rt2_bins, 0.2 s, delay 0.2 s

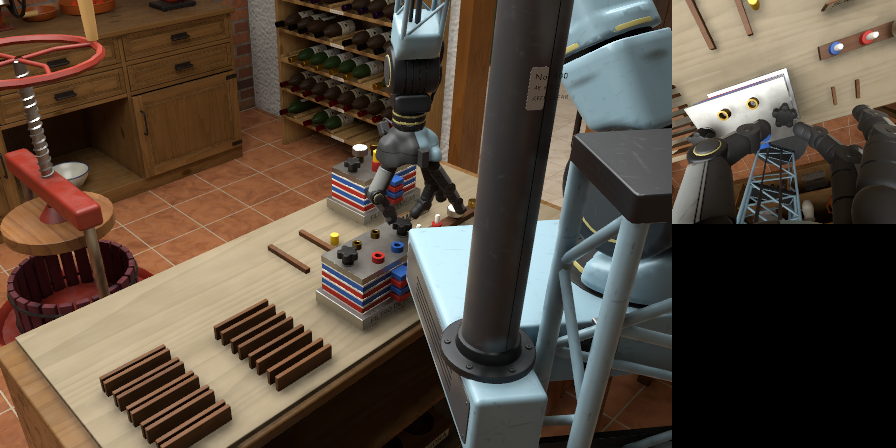R 562 154 181, 1 0 -100, 29 -96 1, 29, tips 0 -30 174, 30 97 174, 0 22 177, -30 105 172. Base. Camera -529 393 810, 86 -8 -51, -10 -99 -1

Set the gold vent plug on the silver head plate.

0 128 128 161 128 127 157 196 128 128 128 128 136 123 128 129 128 128 134 123 128 128 128
